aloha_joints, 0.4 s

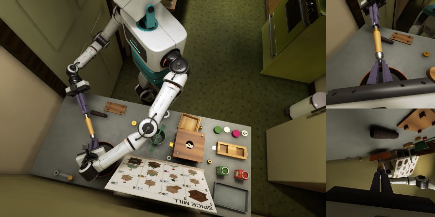R joints 33 21 -36 86 -83 50 138, 540 55 955, 23 95 -22, -89 29 34, 5. L joints 74 29 -69 32 -68 95 -102, 580 222 913, -16 -65 -74, -97 23 0, 11. Torso joints 382. Base. Camera 408 559 1866, -25 -28 -93, -82 57 5
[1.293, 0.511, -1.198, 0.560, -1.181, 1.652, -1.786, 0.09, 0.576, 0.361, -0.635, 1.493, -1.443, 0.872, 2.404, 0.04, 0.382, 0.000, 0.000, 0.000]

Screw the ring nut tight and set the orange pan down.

[1.293, 0.514, -1.195, 0.561, -1.176, 1.657, -1.786, 0.00, 0.571, 0.359, -0.633, 1.493, -1.439, 0.869, 2.392, 0.35, 0.383, 0.000, 0.000, 0.000]
